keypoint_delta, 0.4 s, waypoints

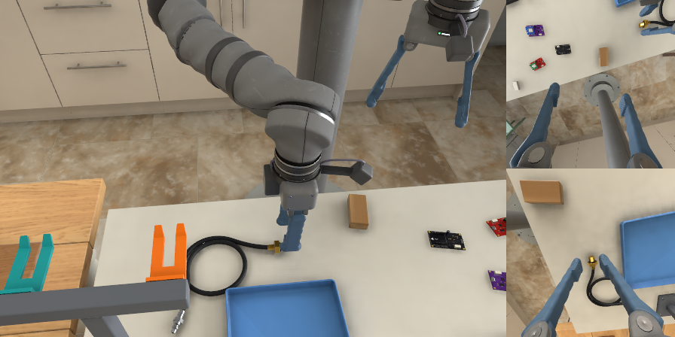R 60 564 393, 0 100 1, 7 1 -100, 36. L 264 403 522, 0 100 0, -93 0 37, 124. Camera 622, 0 72 69, 100 0 0

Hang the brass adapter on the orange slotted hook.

R502542499503500499502499499 L500500500500500500500500500
